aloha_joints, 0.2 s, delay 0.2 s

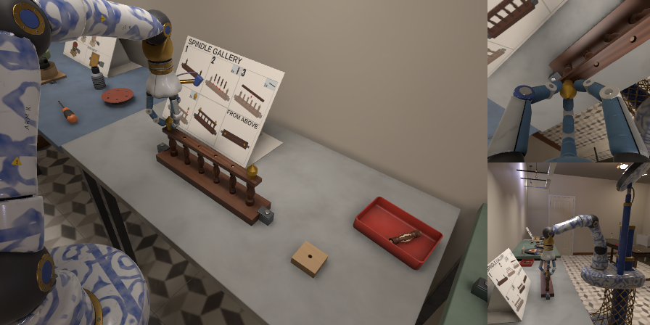R joints -57 41 -35 76 23 70 173, 505 309 144, 1 -1 -100, -89 -46 0, 21, tips 0 -19 146, 16 8 146, -15 8 145. Torso joints 478. Base. Camera 128 -358 616, 55 54 -64, 72 -70 3
[-0.986, 0.713, -0.619, 1.332, 0.407, 1.222, 3.011, 0.15, 0.000, -0.019, 0.146, 0.016, 0.008, 0.146, -0.015, 0.008, 0.145, 0.478, 0.000, 0.000, 0.000]

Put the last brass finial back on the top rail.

[-1.179, 0.860, -1.016, 1.335, 0.717, 1.334, 3.022, 0.17, 0.000, -0.021, 0.146, 0.019, 0.010, 0.146, -0.016, 0.009, 0.146, 0.479, 0.000, 0.000, 0.000]
